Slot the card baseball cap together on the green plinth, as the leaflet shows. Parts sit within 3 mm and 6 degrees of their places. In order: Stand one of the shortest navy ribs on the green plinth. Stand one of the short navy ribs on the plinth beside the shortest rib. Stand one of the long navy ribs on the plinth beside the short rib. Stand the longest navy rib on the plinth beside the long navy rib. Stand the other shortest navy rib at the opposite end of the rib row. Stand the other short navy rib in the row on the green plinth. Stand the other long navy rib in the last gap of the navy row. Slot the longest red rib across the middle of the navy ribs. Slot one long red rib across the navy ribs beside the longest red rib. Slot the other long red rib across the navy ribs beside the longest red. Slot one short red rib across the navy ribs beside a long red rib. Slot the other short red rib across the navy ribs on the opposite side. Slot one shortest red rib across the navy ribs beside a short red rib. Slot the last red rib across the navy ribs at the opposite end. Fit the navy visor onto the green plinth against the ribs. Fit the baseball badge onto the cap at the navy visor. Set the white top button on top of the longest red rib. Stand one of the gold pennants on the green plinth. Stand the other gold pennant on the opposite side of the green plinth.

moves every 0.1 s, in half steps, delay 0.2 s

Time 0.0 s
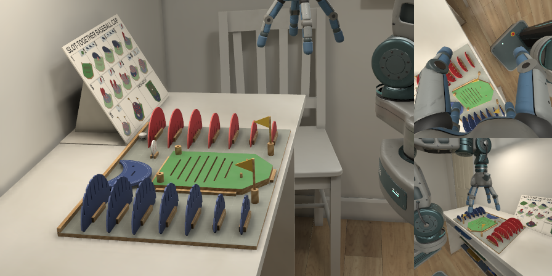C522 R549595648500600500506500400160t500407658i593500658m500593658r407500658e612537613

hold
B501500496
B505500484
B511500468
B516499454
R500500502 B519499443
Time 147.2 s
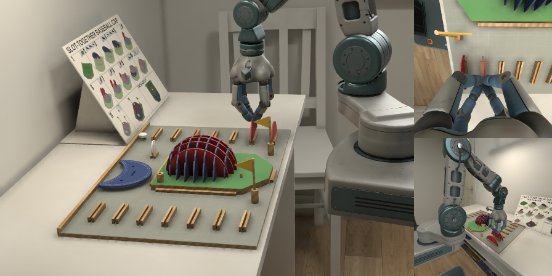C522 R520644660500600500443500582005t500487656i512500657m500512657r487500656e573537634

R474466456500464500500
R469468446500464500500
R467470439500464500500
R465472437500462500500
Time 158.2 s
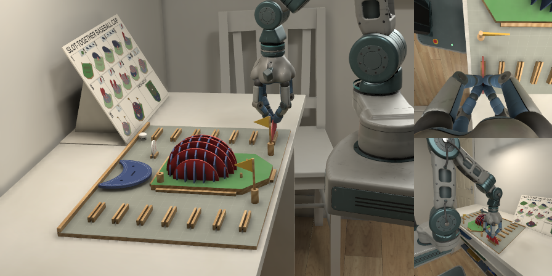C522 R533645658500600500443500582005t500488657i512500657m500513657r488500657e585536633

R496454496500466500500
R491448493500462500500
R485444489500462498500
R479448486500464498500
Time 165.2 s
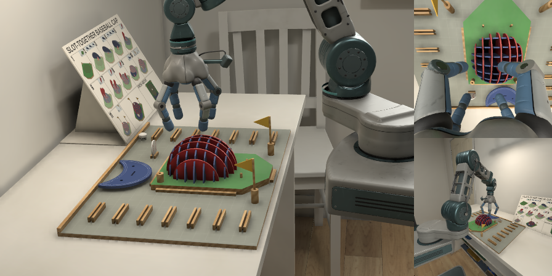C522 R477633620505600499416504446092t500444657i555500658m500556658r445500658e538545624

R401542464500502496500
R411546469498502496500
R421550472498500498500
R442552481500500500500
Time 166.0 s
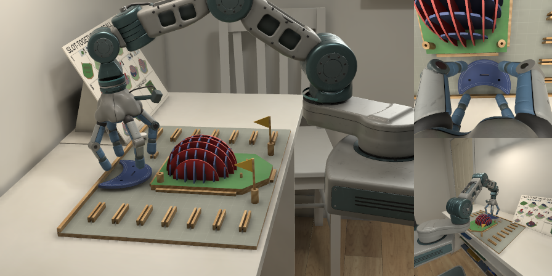C522 R445652608513599497415509448093t500444657i556500658m500556658r444500657e505565615

hold
hold
hold
R500510500
R500518500
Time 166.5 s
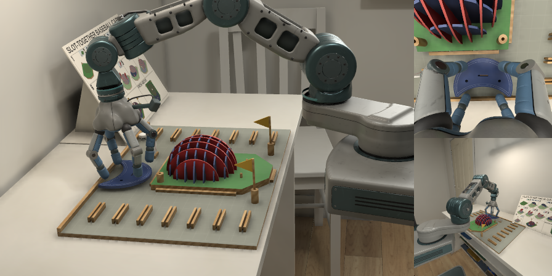C522 R445654608512599497415509448093t500444657i556500658m500556658r444500657e505565615

R500516500
R500510500
R500506500
hold
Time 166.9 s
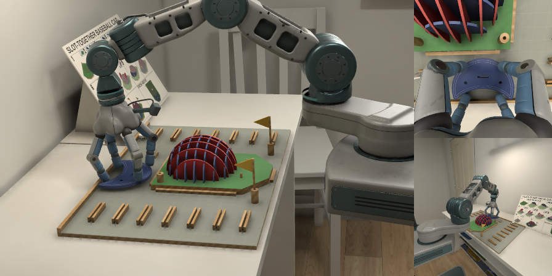C522 R444657608512599497415509448093t500444657i556500658m500556658r444500657e504567615

hold
Rt500506500i494500500m500494500r506500500
Rt500512500i488500500m500488500r512500500
Rt500512500i488500500m500488500r512500500
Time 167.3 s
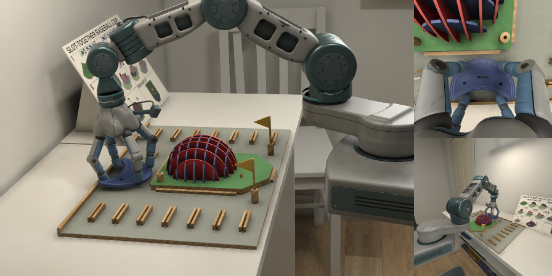C522 R444658608512599497415509448093t500444657i556500658m500556658r445500657e504567615

Rt500501500i498500500m500499500r501500500
Rt500504499i493500498m500497499r505500499
Rt500507498i488500497m500492498r509500498
R500498500t500509498i485500497m500489497r511500497
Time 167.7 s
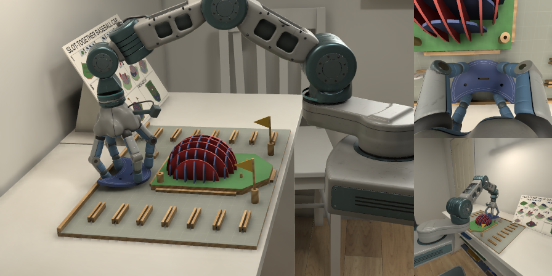C522 R444658608512599497415509448082t500447658i553500658m500549658r450500658e504567615

R500494500
R500488500m500494499
R502478500
R504466500r503500500
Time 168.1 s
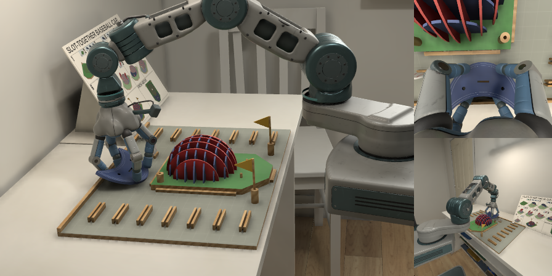C522 R444657608512599497415509448071t500451657i548500657m500541655r458500655e504566615

R512448499i491500498
R526432498500500502500
R546428498t500509499i487500498m500493499r507500499
R566432496502498502500t500508500i491500499m500492499r508500499
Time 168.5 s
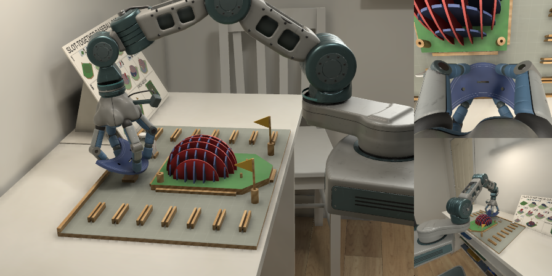C522 R446648608511599497415508448066t500455656i543500656m500540656r460500655e509560615

R580444495502498504500t500507500i492500499m500492499r508500499e587448513
R558470495t500498502i506500503m500506503r494500503
R524492500i508500503m500508503r491500503
Ri508500502m500508502
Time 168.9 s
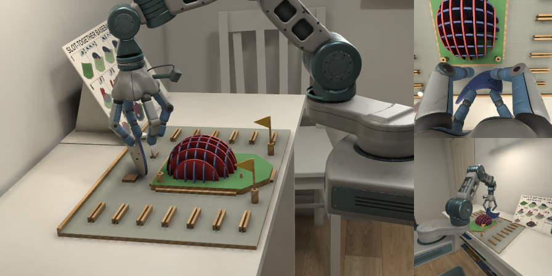C522 R460635607508600499415506447050t500463656i533500655m500532655r468500655e525550617

hold
hold
hold
hold
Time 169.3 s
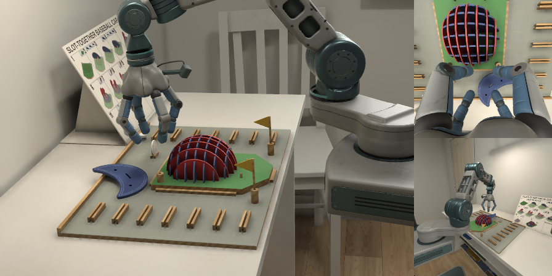C522 R461635607508600498415506447063t500459658i541500657m500541657r459500657e525550617

R496500500500492500500t500497500i503500500m500503500r497500500
R492504503502482502500t500485500i515500500m500515500r485500500
R484510505504474502500t500473500i526500500m500527500r473500500
R478514506504468502500t500476500i524500500m500524500r476500500
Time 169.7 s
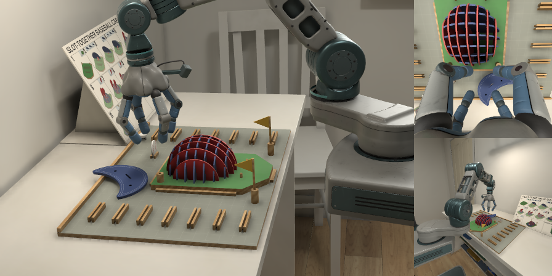C522 R461635608508600499418506444066t500457658i543500657m500543658r457500657e524550617

R471522508504466502500
R467528511502468504500
R461532513502468504500
R457534514504466504500
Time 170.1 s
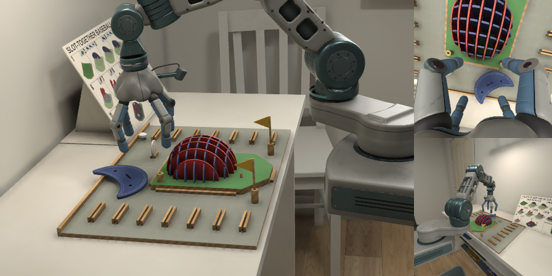C522 R456639609507600503433507426117t500431658i568500658m500568658r432500658e519554615

R459536511504466504500m500501500r499500500
R463534511502468504500
R469528511502468506500
R475524510502468506500
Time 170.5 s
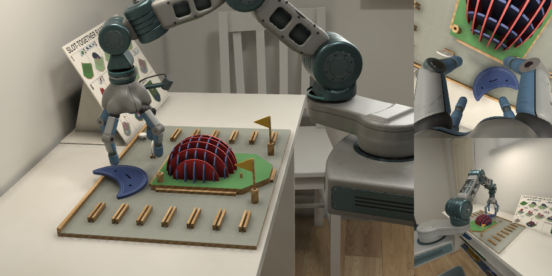C522 R447646612504600506453507412119t500431658i569500658m500569658r431500658e512560613

R482522505502472506500
R488520503502478504500
R494514501
R498510500500496502500
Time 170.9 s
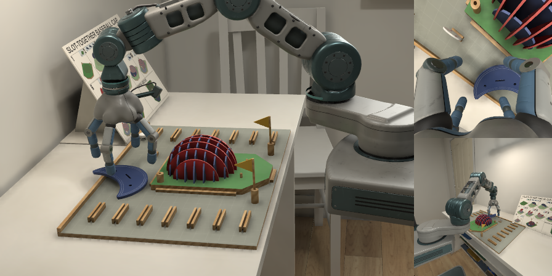C522 R441652614499600508474507404119t500430658i569500658m500569658r431500658e510562613

hold
hold
hold
R500500500
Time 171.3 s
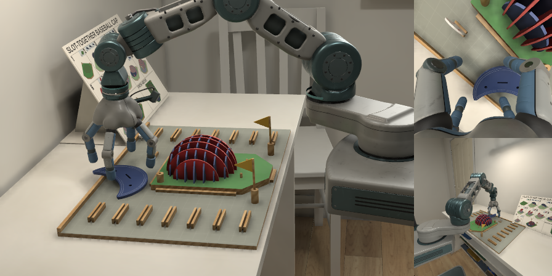C522 R441653614497600508477507403119t500430658i569500658m500569658r431500658e510563613

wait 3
R500506500
R500512500500502498500
R500514500
R498514500
R500512500502502500500
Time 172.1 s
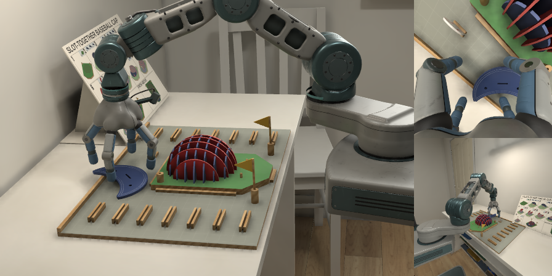C522 R441655614498600508476508403119t500430658i569500658m500569658r431500658e509564613

R500510500
R500506498500500500500
hold
hold
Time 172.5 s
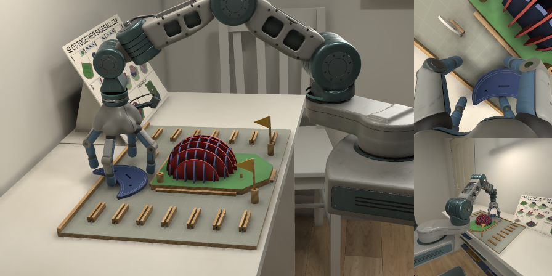C522 R441658614499600509476508403119t500430658i569500658m500569658r431500658e508565613

Rt500505500i495500500m500495500r505500500
Rt500510500m500490500r510500500
Rm500496500r505500500
Rt500504500i495500500m500496500r504500500
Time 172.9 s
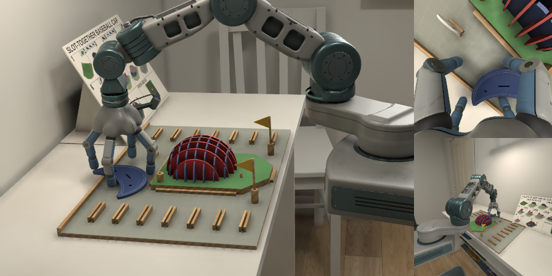C522 R441658614499600509476508403111t500435658i566500658m500565658r435500658e508565613

Rt500502500i495500500m500497500r503500500
Ri499500500m500499500r501500500
Rt500504500i495500500m500494500r506500500
Rt500508499i489500499m500488499r511500499
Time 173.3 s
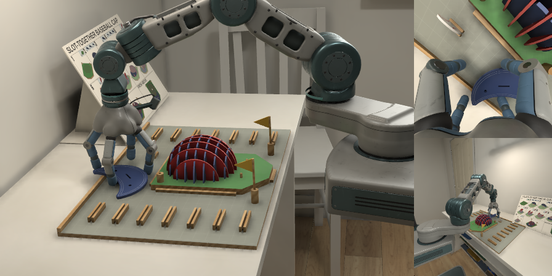C522 R441658614499600509476508403102t500440658i562500658m500562658r439500658e508565613

R500498500t500510499i484500499m500484499r516500499
R500494500t500497500i498500500m500499500r497500500
R500490500r493500500
R500488500m500500499r492500500
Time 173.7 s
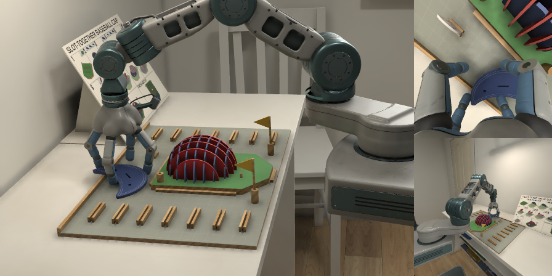C522 R441657614499600509476508403093t500448657i560500657m500560658r447500657e508564613

R500486500m500499500r496500500
R500484500m500498500r499500500
R500484502i497500500
R500484502m500497500
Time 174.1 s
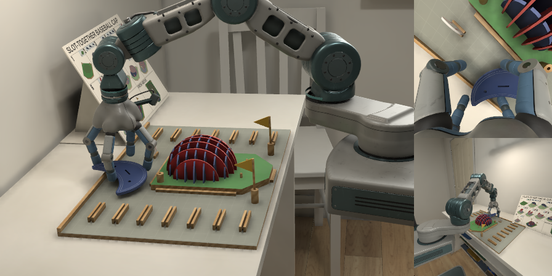C522 R441654614499600509476508403101t500441658i561500658m500562657r440500657e509563613

R500486500m500496500
R500492500
Ri496500500
Rm500496500
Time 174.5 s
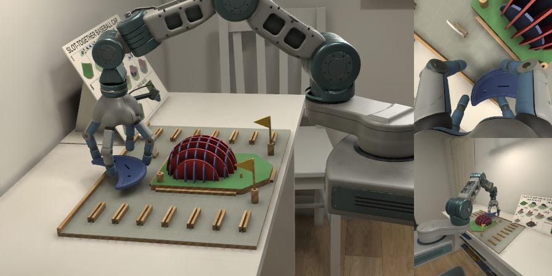C522 R441652614499600509476508403101t500441658i561500658m500561658r440500657e509562613

hold
Rm500495500
hold
Ri496500500
Ri495500500
R500498500
R502492500m500495499
R502484500
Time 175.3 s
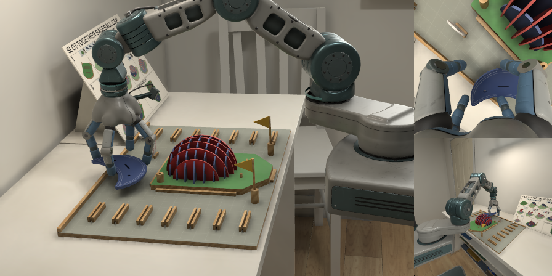C522 R441651614499600509476508403100t500441658i560500658m500560658r440500657e509562613

R508470499498506500500i495500499
R516454501496512502500m500495500
R536444501496516504500i494500499m500494500
R558442499496518504500e568460520
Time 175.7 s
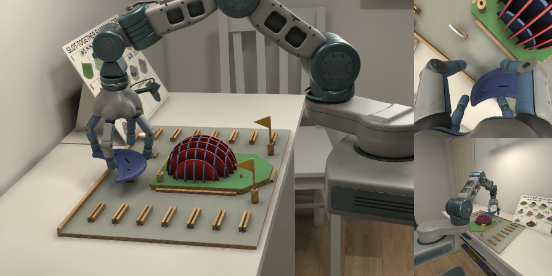C522 R442645614498600508471507404100t500441658i560500657m500560657r440500657e512559614

R580450499494520504500e587454527
R596460500494522504500i494500500
R606470499494522502500
R610478497494522502500
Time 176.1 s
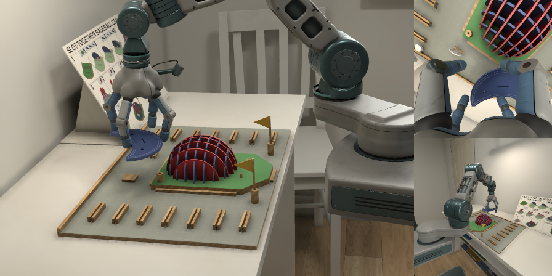C522 R458635614495600505457502410100t500441658i560500657m500560657r440500657e530548618

R610486499494520504500
R610492499496520504500m500493500
R612498499496522502500
R612502499494522502500
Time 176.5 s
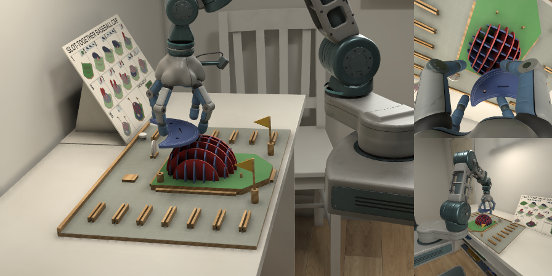C522 R482631614491600503444497417100t500441658i560500657m500560657r440500657e554540623

R610510499494520504500i493500501
R608518497496520504500
R602530497496520504500
R592542498496520504500i493500500
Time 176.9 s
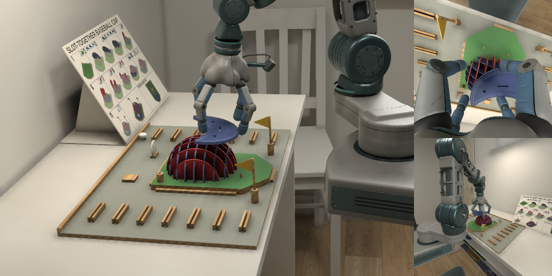C522 R506633614487599502431492428100t500441658i560500658m500560657r440500657e576536628

R574554500496522504500e548500502
R554562499496520504500m500493500e523502488
R536562499496516504500i493500499e500504482
R516554499496514504500e486506481
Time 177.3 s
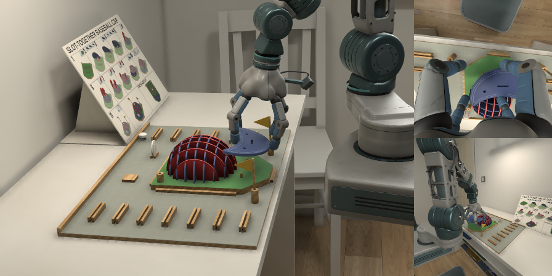C522 R522644614483599502421488439100t500441658i560500658m500560657r440500657e587536629

R506540499i492500499e483506485
R502524500e485506489
R500512500m500493500
hold
